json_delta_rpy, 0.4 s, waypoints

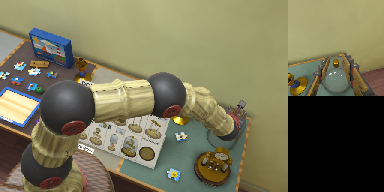R 528 -610 227, 74 -33 -58, -41 -91 0, 42. Base. Camera -265 -241 1245, 61 3 -79, 15 -98 9

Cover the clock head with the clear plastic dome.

{"arm": {"position": {"x": 0.3, "y": 0.5, "z": -0.4}, "rotation": {"roll": 0.1, "pitch": 0.1, "yaw": 0.0}, "grip": 0.09}}
